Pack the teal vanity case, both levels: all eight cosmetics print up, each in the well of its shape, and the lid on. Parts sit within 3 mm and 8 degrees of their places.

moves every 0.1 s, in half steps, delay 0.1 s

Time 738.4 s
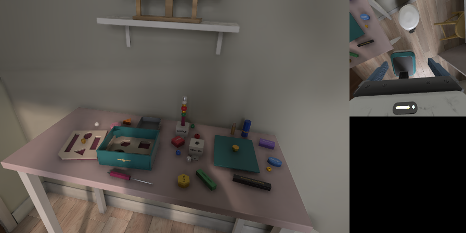C530 R617556312500600500586500450110e561447258

hold
B502500504
B509500516
B517501534
R499502504 B525501554
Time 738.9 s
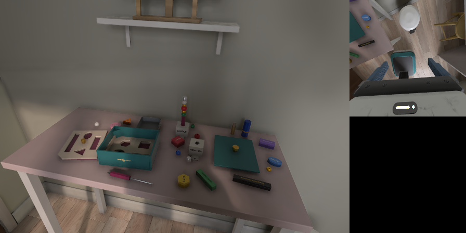C530 R617556315500600500587500451110e562447259

B532502572
R499500502 B538503586
B541504594
R499500502 B541504598
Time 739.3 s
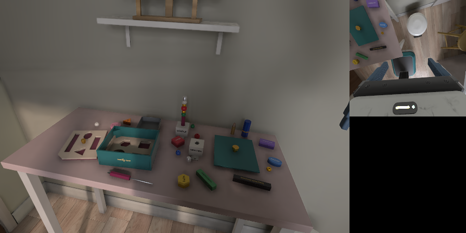C530 R608556339500600500593500464110e562447273

R500498497 B540507597
B536508586
B527508571
B520511545
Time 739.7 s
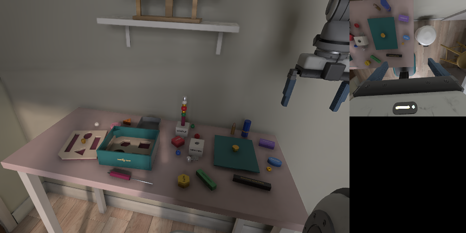C530 R588556368500600499599500488110e559447293

R501500498 B511515512
hold
R506496492
hold
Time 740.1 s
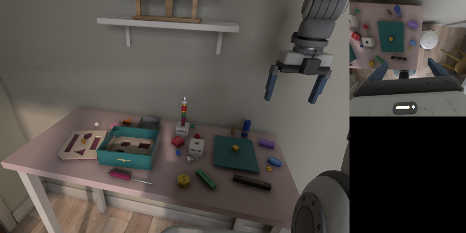C530 R584556374500600500600500493110e557447300

hold
hold
hold
hold
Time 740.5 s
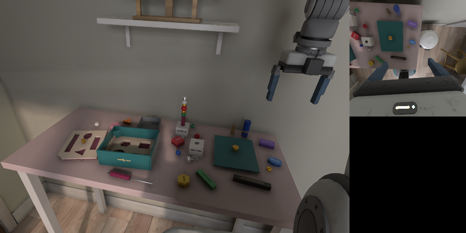C530 R584556373500600500600500493110e558447299

hold
R485504506500500500460 B500500500
R467510512500500500460
R438520522500502500460
R418528534500506500460
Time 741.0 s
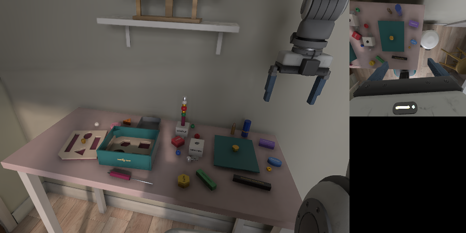C530 R581557374500600500600500493104e557447300

R403534539500508500463
R399532538502512501500
R397532537502516501500
R399532538502518501500
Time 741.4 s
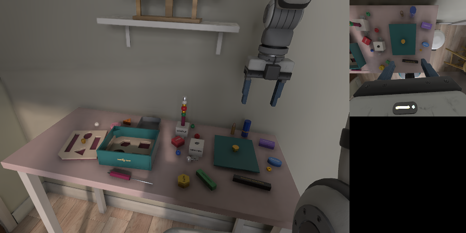C530 R562563381501600500599499487068e552450307

R397534540500518500500
R397534540499520502500
R399534538500520503500
R399532538502520501500
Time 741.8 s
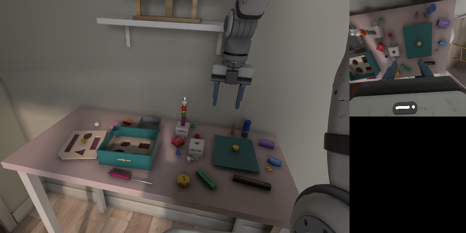C530 R544569388501600500597499476058e545454317

R399532538502520501500
R397534540502518501500
R397534540502518501500
R399532538502520501500
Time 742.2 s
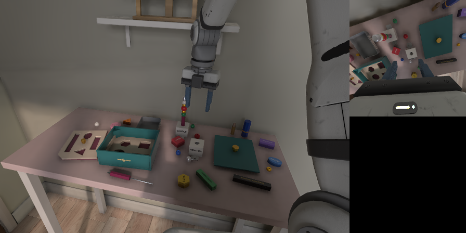C530 R520577397500600500592499461058e536460326

R399532538500520500500
R399532538499520502500
R397534540500518503500
R399534538502518501500
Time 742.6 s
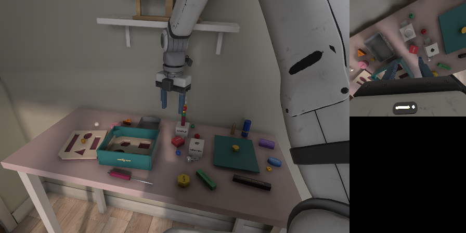C530 R499584405501600499585499448058e525469335

R399532538502520501500
R399532538502520501500
R399534538500518500500
R399534538500516500500
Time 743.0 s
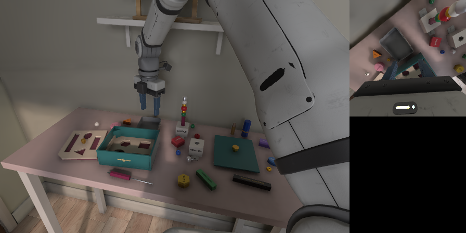C530 R478591413500600500577500437058e513482343

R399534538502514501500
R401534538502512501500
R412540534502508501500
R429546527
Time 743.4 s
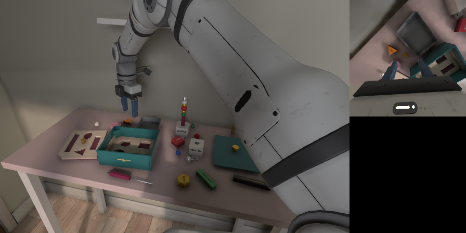C530 R460597420501600500571499430058e501500349

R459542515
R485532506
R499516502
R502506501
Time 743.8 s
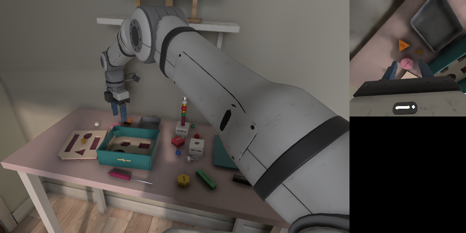C530 R448606424501600500569500428058e495514352

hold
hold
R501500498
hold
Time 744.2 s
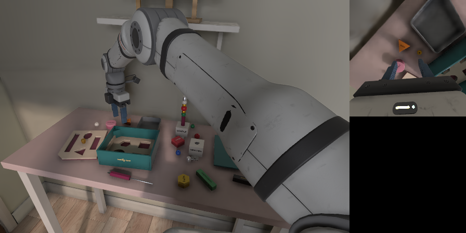C530 R448607424500600500569500428058e495515352

hold
hold
R489496501500506500500
R478492505499514502500
R466492506499522502500
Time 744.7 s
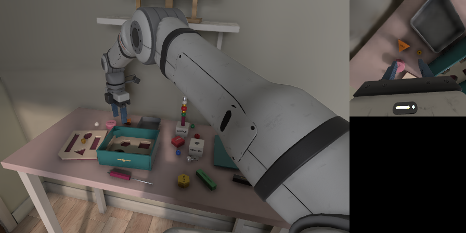C530 R447607424500600500568500427058e495515352

R462494508500528500500
R461502507500530500500
R466514506500526500500
R481522505500516500500
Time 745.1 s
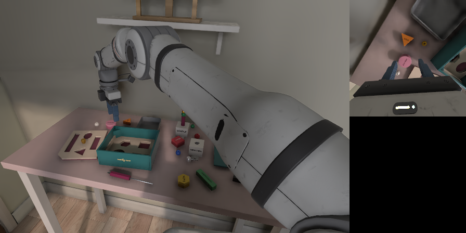C530 R441606426500600500556500417058e492524352

R493522502
hold
R500504500500500500500
hold
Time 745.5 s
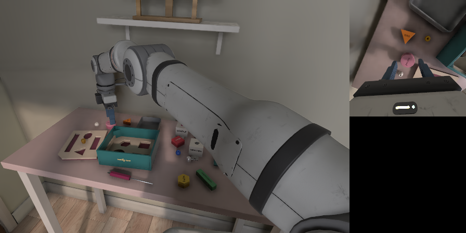C530 R437610426500600500548500412058e490531353

hold
R500500500
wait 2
R500508500
R500514500
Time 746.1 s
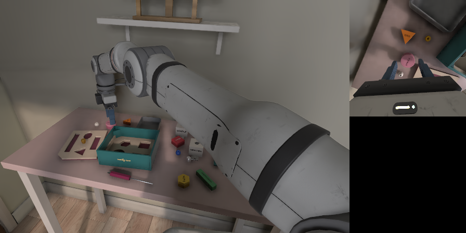C530 R437610426500600500548500412058e490532353

R500522500
R500520500
R501518498
R500512500
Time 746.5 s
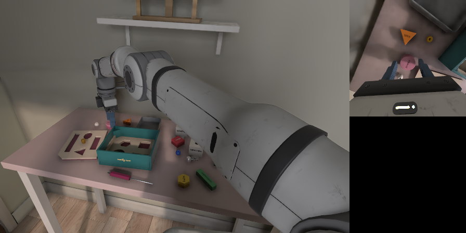C530 R437614426500600500548500412058e490535353

R500506500
R500502500
hold
hold
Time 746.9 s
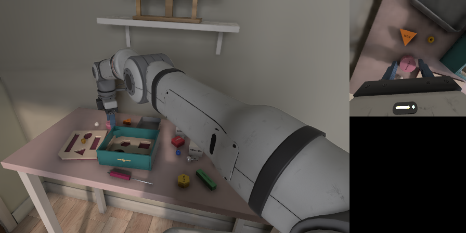C530 R437616426500600500548500412058e490536353

R500498500500500500483
hold
hold
hold
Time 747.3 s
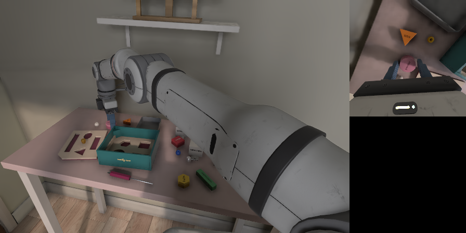C530 R437616426500600500548500412047e490536353

hold
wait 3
R500486500
R501468496500498500500
R502442478500490500500
